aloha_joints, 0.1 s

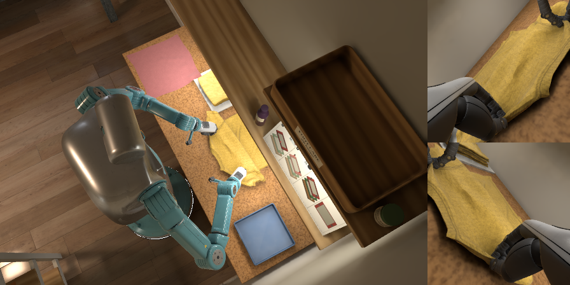R joints 9 57 -34 120 24 -53 38, 402 -271 22, 1 0 -100, 97 24 1, 0, tips 15 45 122, 19 58 125, 4 54 123. L joints 35 15 -64 103 7 -75 46, 422 -13 21, 0 0 -100, -92 39 0, 0, tips 13 -44 122, 17 -57 125, 4 -54 123. Torso joints 339. Base. Camera 108 -497 1698, 17 25 -95, 81 -59 -1
[0.610, 0.265, -1.125, 1.804, 0.129, -1.304, 0.796, 0.00, 0.013, -0.044, 0.122, 0.017, -0.057, 0.125, 0.004, -0.054, 0.123, 0.154, 0.997, -0.597, 2.099, 0.427, -0.927, 0.664, 0.00, 0.015, 0.045, 0.122, 0.019, 0.058, 0.125, 0.004, 0.054, 0.123, 0.339, 0.000, 0.000, 0.000]

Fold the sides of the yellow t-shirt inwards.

[0.595, 0.285, -1.123, 1.879, 0.123, -1.354, 0.804, 0.00, 0.018, -0.064, 0.112, 0.019, -0.038, 0.117, 0.005, -0.050, 0.121, 0.118, 1.026, -0.578, 2.171, 0.409, -0.957, 0.703, 0.00, 0.019, 0.064, 0.112, 0.020, 0.040, 0.117, 0.004, 0.050, 0.121, 0.339, 0.000, 0.000, 0.000]
